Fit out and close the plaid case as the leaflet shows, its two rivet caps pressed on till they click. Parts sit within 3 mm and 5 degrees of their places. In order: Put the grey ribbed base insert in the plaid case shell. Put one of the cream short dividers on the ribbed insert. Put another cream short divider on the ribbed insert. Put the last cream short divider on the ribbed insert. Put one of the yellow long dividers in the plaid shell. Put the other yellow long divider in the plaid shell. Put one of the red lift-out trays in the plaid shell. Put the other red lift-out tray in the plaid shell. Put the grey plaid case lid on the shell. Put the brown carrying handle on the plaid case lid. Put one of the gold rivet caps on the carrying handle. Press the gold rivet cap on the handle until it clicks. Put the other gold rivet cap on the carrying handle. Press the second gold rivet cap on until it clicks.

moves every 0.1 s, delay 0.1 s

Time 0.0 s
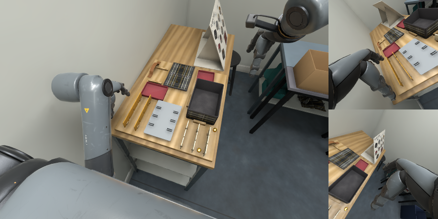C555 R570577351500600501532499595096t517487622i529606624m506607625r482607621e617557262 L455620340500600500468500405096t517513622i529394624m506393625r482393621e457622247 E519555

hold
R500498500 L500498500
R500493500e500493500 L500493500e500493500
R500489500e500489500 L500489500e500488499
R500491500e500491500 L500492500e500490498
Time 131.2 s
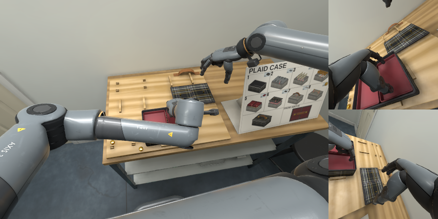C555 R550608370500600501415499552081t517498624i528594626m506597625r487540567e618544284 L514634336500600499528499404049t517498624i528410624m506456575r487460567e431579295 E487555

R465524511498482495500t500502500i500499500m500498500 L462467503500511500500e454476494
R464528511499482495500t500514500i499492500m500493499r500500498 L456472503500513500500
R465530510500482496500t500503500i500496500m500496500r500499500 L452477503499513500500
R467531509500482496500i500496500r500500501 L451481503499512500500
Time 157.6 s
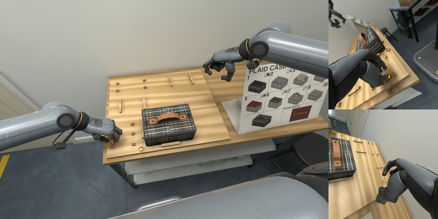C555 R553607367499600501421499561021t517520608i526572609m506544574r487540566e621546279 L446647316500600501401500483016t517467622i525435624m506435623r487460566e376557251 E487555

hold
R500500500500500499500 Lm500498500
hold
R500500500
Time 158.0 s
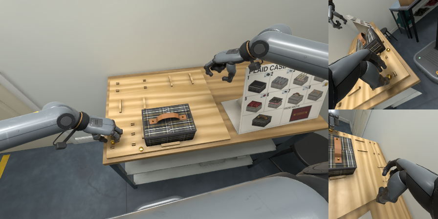C555 R554609368500600501420499560021t517520608i526572609m506544574r487540566e621548279 L446647316500600501401500483027t516475624i525431625m506431625r487460567e376557251 E487555

hold
L499502500
L499505500
L499506500499500500500
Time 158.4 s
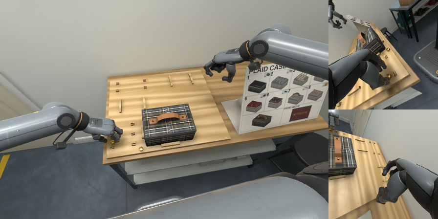C555 R554609368500600501420499560021t517520608i526572609m506544574r487540566e621548279 L446647316500600501401500483027t516475624i526431625m506431624r487460567e376558251 E487555

L499506501
L499505501
L500505500500501500500
L500506499
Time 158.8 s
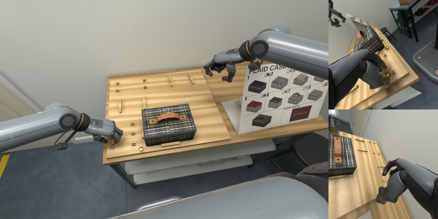C555 R554609368500600501420499560021t517520608i526572609m506544574r487540566e621548279 L445650317500600500401500483027t516475624i526431625m506431624r487460567e377559252 E487555

L500506499
L500505500
L500505501
L500506500
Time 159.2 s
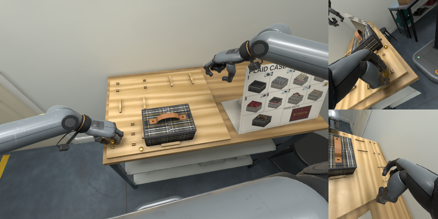C555 R554609368500600501420499560021t517520608i526572609m506544574r487540566e621548279 L445653317500600500401500484027t516475624i526431625m506431624r487460567e377561253 E487555

L500506500
L500504500
L500500499
hold
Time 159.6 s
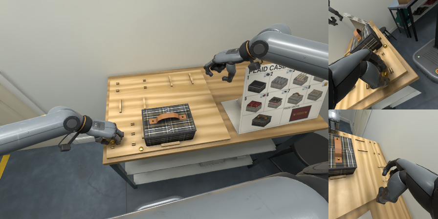C555 R554609368500600501420499560021t517520608i526572609m506544574r487540566e621548279 L445654317500600500401500484028t517476624i526431625m506431624r487460567e377562253 E487555

hold
hold
L500500500
hold
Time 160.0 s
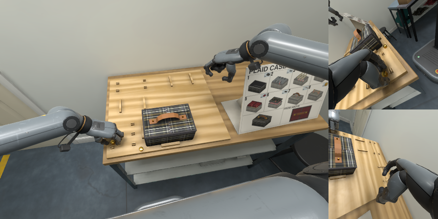C555 R554609368500600501420499560021t517520608i526572609m506544574r487540566e621548279 L446654316500600500401500484028t517475624i526431625m506431624r487460567e377562253 E487555

Lt500499500i500505500m500505500
Li499510500m500510500
Lt500495499i500501500m500500499
Lt501492498i500499499m500498499r500500497
hold
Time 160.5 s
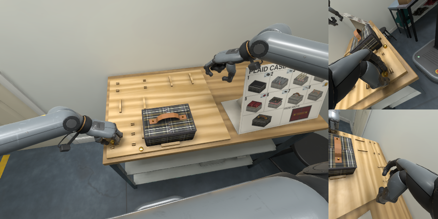C555 R554609368500600501420499560021t517520608i526572609m506544574r487540566e621548279 L446654316500600500401500484022t517475624i525437625m506437625r487460567e377562253 E487555

Lr500500497
Lt500496500m500501500r500500497
Lr500500497
L499500500t499501502i500502501m500503501r500500504
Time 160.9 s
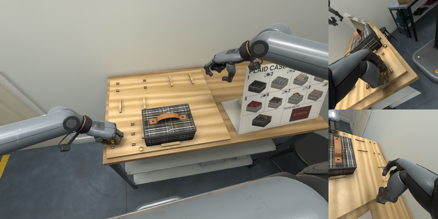C555 R554609368500600501420499560021t517520608i526572609m506544574r487540566e621548279 L446654316500600500401500484017t518468622i525435624m506434624r487460563e377562253 E487555

Lt499499501m500503501
Lt500498501i500503501m500504501
Li500505500m500505500
Lt500498499i500502499m500501499
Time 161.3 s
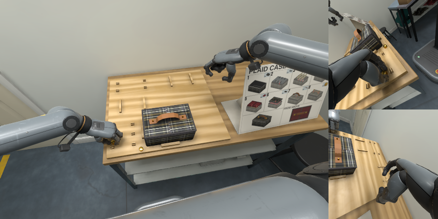C555 R554609368500600501420499560021t517520608i526572609m506544574r487540566e621548279 L445654317500600500401500484013t517466624i525437625m506437625r487460566e377562253 E487555

Lt500494498i500502499m500502498r500500497
L500501500
Lt500493498i500503499m500503499r500500497
Lr500500497
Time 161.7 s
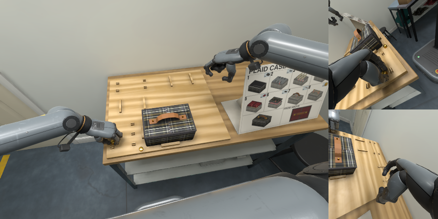C555 R554609368500600501420499560021t517520608i526572609m506544574r487540566e621548279 L445654317500600500401500484011t517466623i525438625m506438624r487460564e377562253 E487555

Lr500500497
Lr500500497
L500498500
L500494500m500503499r500499498
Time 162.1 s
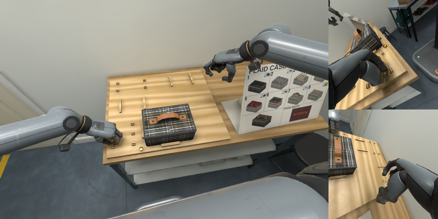C555 R554609368500600501420499560021t517520608i526572609m506544574r487540566e621548279 L445654317500600500401500484011t517465623i525438624m506438624r487460561e377562253 E487555

L500490500
L500488500
L501487500500499500500r500499499
L504483501500498500500
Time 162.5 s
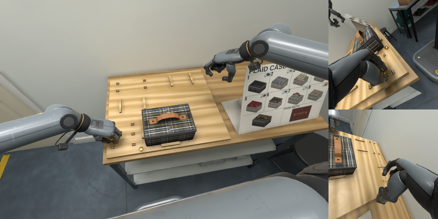C555 R554609368500600501420499560021t517520608i526572609m506544574r487540566e621548279 L445650317500600500401500484011t517465623i525438624m506438624r487459559e377560252 E487555

L510478503500494500500
L518475504500489500500
L524475506500485500500
L529476507500483499500
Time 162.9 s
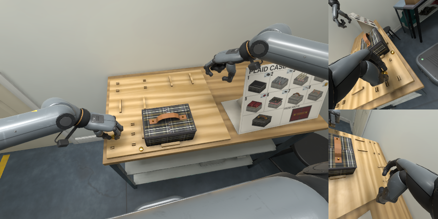C555 R554609368500600501420499560021t517520608i526572609m506544574r487540566e621548279 L450641318500600500403500474011t517465623i525438624m506438624r487458558e376556251 E487555

L534478508500482499500
L537480509499481499500
L539482509499481499500
L540483510500481500500
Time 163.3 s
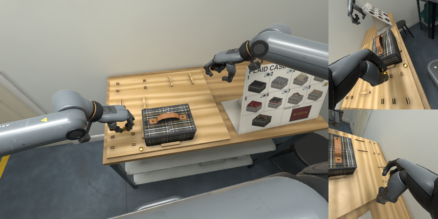C555 R554609368500600501420499560021t517520608i526572609m506544574r487540566e621548279 L464631321500600499414500449011t517465623i525438624m506438624r487458558e377558255 E487555

L541484510501481500500
L542486511501481500500e523526529
L542488511500482500500
L542489511500482500500
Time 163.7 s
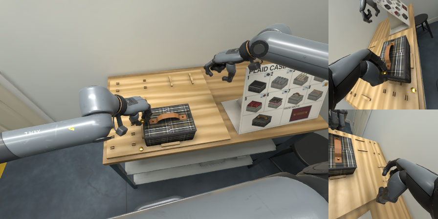C555 R554609368500600501420499560021t517520608i526572609m506544574r487540566e621548279 L482624326500600500432500427011t517465623i525438624m506438624r487458558e386570266 E487555

L542491510500481500500
L541494510500481500500
L540496509501482500500
L538499509501482500500
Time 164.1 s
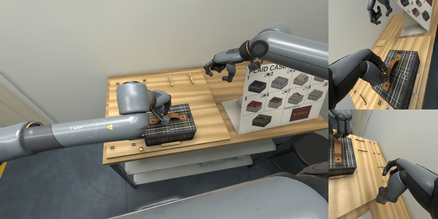C555 R554609368500600501420499560021t517520608i526572609m506544574r487540566e621548279 L500620331501600500456500410011t517465623i525438624m506438624r487458558e403580280 E487555

L535503509501482500500e545509520
L531509507500484500500e541507515
L524512506500487500500e533507508
L515515504501492500500
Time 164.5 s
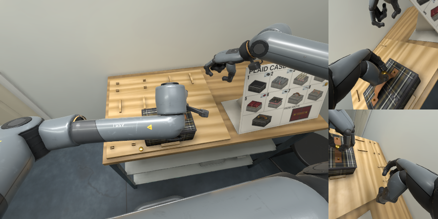C555 R554609368500600501420499560021t517520608i526572609m506544574r487540566e621547279 L516621335500600500481500402011t517465623i525438624m506438624r487458558e423584289 E487555

L507514501501496499500
hold
hold
hold
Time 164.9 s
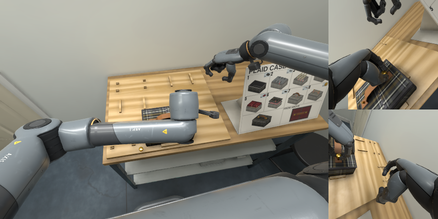C555 R554609368500600501420499560021t517520608i526572609m506544574r487540566e621548279 L520627336501600501490501401011t517465623i525438624m506438624r487458558e429587289 E487555

L500500500
L500501500
L499503500500499501500
L499505499
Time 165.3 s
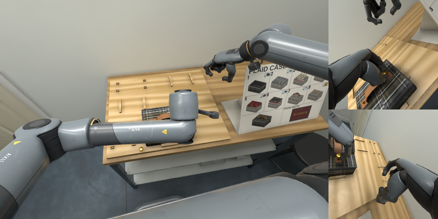C555 R554609368500600501420499560021t517520608i526572609m506544574r487540566e621548279 L520627336501600501489501401011t517465623i525438624m506438624r487458558e428587289 E487555

L500505499
L500505500
L500506500
L499506500
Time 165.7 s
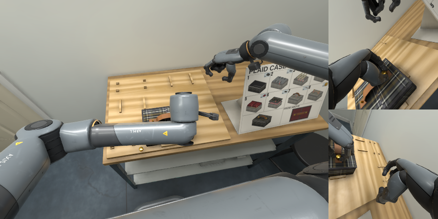C555 R554609368500600501420499560021t517520608i526572609m506544574r487540566e621548279 L520629336500600501490501400011t517465623i525438624m506438624r487458558e429588289 E487555

L499506500
L500506500
L500505500
L500500500
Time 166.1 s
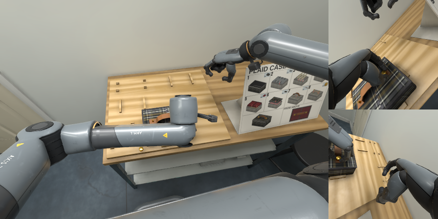C555 R554609368500600501420499560021t517520608i526572609m506544574r487540566e621548279 L520631336500600501490501400011t517465623i525438624m506438624r487458558e429589288 E487555

hold
hold
hold
hold
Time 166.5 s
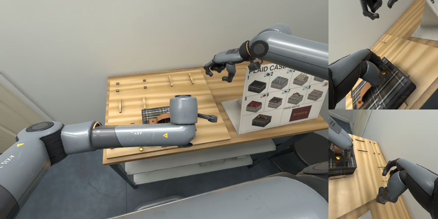C555 R554609368500600501420499560021t517520608i526572609m506544574r487540566e621548279 L520632336500600501490501400010t517465623i525439624m506438624r487458558e429589288 E487555

hold
Lt501494499i500501500
Lt501497499m500502499
L500499500t500501500i500499500m500499500
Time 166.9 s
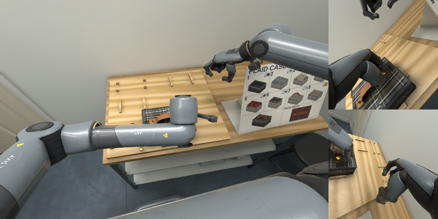C555 R554609368500600501420499560021t517520608i526572609m506544574r487540566e621548279 L520632336500600501490501400010t517465623i525439624m506438624r487458558e429589288 E487555

hold
Lt500502500i500498500m500498500
Lt500502500i500498500m500498500
Lt500502500i500498500m500497500
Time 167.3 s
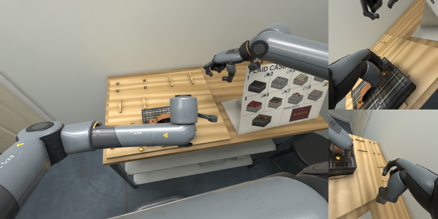C555 R554609368500600501420499560021t517520608i526572609m506544574r487540566e621548279 L520631336500600501490501400014t517467623i525437624m506436624r487458558e429589288 E487555

Lt500503500i500499500m500499500r500501502
Lt500503500r500501505
Li500499500r500501505
L500499500t500502500r500501505
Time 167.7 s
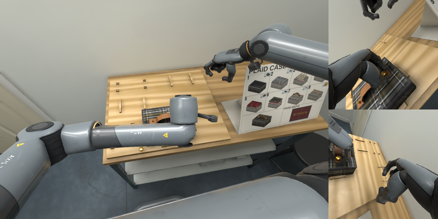C555 R554609368500600501420499560021t517520608i526572609m506544574r487540566e621548279 L520631336500600501490501400019t517470623i525435624m506434624r487459562e429589288 E487555

L500495500r500501504
L500490500
L500491501
hold
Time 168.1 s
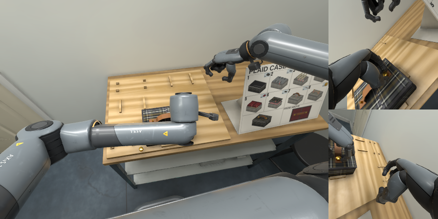C555 R554609368500600501420499560021t517520608i526572609m506544574r487540566e621548279 L520629336500600501490501400021t517472623i525435624m506434624r487460566e429588288 E487555

hold
Lt500499500m500501500
Lt500495500i500504500m500505500
hold
Lt500496500i500504500m500505500
Lt500496500i500505500m500505500
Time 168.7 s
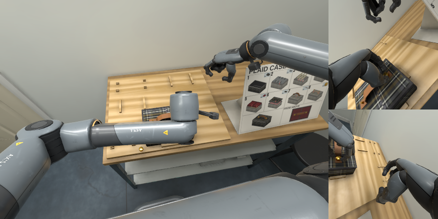C555 R554609368500600501420499560021t517520608i526572609m506544574r487540566e621548279 L520628336500600501490501400014t517468623i525437624m506438625r487460566e429588289 E487555

Lt500496500m500505500
Lt500496500i500505500m500505500
Lt500496500i500505500m500505500
L500500499t500496500i500505500m500505500
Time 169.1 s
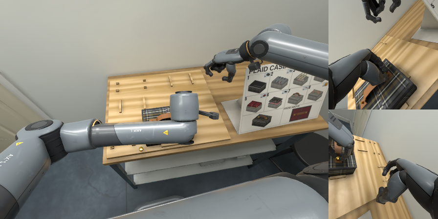C555 R554609368500600501420499560021t517520608i526572609m506544574r487540566e621548279 L520628336500600501490501400004t517464623i524442625m506444625r487460566e429588289 E487555

L500503499t500496500i500505500
L500506500t500499500i500501500m500501500
L500509499500500500500t501489496i500506497m500506497r500500499
L500510498t502480491i499511495m500510495r500500497
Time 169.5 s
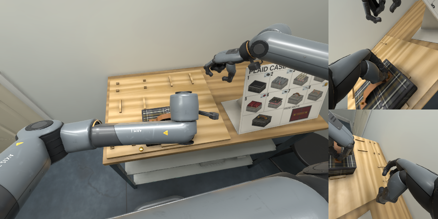C555 R554609368500600501420499560021t517520608i526572609m506544574r487540566e621548279 L520628337500600501490501400000t517460624i524447625m506449624r487460566e429588289 E487555

L500511498t502485494i499507497m500507497
L500512499t501490497i500504499m500504499r500500497
L499512501t501494499i500503500m500501501r500499498
L499513500t501495499i500503499m500500501r500499499
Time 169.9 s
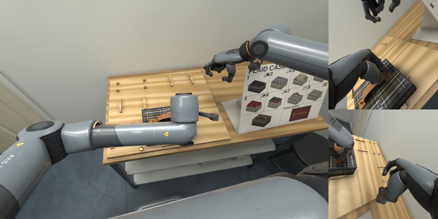C555 R554609368500600501420499560021t517520608i526572609m506544574r487540566e621548280 L521629337501600502490502400000t516459623i524449624m506452622r487460563e430589289 E487555

L499514500t501494498
Lt501492497i500504498
Lt501491497i500505498m500501500
Lt502490497
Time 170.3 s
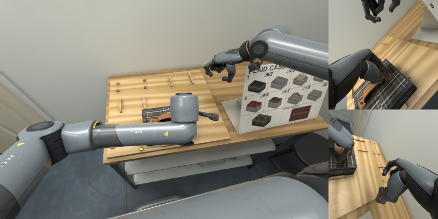C555 R554609368500600501420499560021t517520608i526572609m506544574r487540566e621548280 L521629337501600502490502401000t516459623i524448624m506452622r487459562e430589289 E487555

Lt502489496i500506498m500502500
hold
Lt502487495i499507497m500503499
hold
Lt502485495i499508497m500505499r500500499
L499516501t502484494m500505498
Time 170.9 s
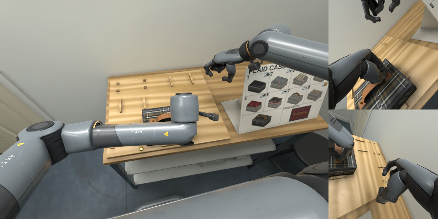C555 R554609368500600501420499560021t517520608i526572609m506544574r487540566e621548280 L521629337501600502490502401000t516458623i524449624m506452622r487459562e430589289 E487555

L499518501t503483493
L498519501t503482493i499509496r500500499
L498520501t503481493m500505498
Lt503481492i499510496m500507497r500499499
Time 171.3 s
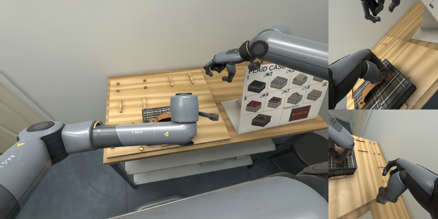C555 R554609368500600501420499560021t517520608i526572609m506544574r487540566e621548281 L521629337501600502490503401000t516458623i524449624m506453622r487459561e430589290 E487555

L499521501t504480491
Lt504479491i499511495m500508497
Lt504478490r500500499
L498521502t504478490i499512495m500508496
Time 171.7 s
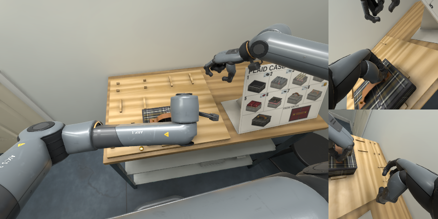C555 R554609368500600501420499560021t517520608i526572609m506544574r487540566e621548281 L521629337501600503490503401000t516457623i524449624m506453622r487458560e430589290 E487555

Lt504477489i499513494
Lt504476488m500509495r500500499
Lt505475488
Lt505474488i499514494m500510495
Lt505474487i499515493
Lt505473486m500511494r500499499
Lt505472486
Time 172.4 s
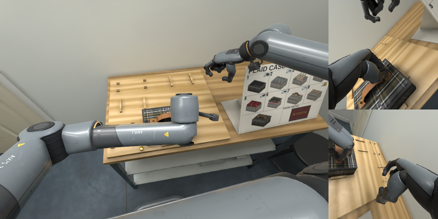C555 R554609368500600501420499560021t517520608i526572609m506544574r487540566e621548281 L521629337501600502490503401000t516457622i524449624m506453622r487458559e430589290 E487555

Lt505471485i499516492
L498521502t506470484m500512493
Li499517492r500500499
Lt506469483i499518491
Lt506468482m500513492
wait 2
L498522502
hold
L498521503
Lt506469483
hold
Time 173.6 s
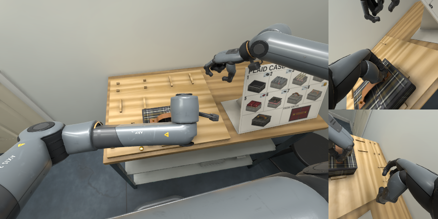C555 R554609368500600501420499560021t517520608i526572609m506544574r487540566e621548281 L521629337501600502490503401000t516456622i524449624m506454622r486457557e430589290 E487555

hold
hold
L498522502
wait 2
L497515503
L496508503497500501500
L496503504497499502500
L496499503
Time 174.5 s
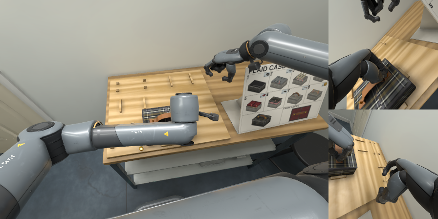C555 R554609368500600501420499560021t517520608i526572609m506544574r487540566e621548280 L521629336501600501490501401000t516456622i524449625m506454622r486457557e430589289 E487555

L497498502
hold
Lt504475487i499515493m500510494r500499499
Lt503482492i499511495m500506497r500499498
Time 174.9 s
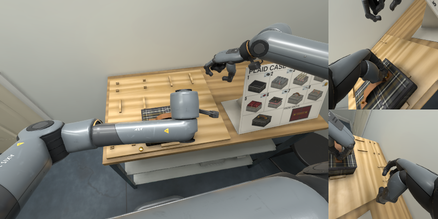C555 R554609368500600501420499560021t517520608i526572609m506544574r487540566e621547279 L520628337499600499491499400000t516455622i524449625m506454622r486457557e430588288 E487555

L499500499t502487495i499508496m500504498
L499494499503500499500t503485494i499510496r500501500
L498488499506500498500t503481491i499512495m500506496r500500501
L497489498510500497500t504477489i499513494m500508495r500500501
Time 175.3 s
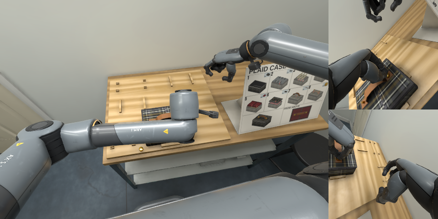C555 R554609368500600501420499560021t517520608i526572609m506544574r487540566e621547279 L519628337499600500491500400000t517457623i524448624m506453623r486457555e429588288 E487555

L496492498513500496500t504474487i499515493m500510494
L496494498514500495500t505471485i499517492m500511493
L496495498513500495500t505469482i498519491m500512492e487501494
L497496498512500496500t504475487i499515493m500509495r500499498
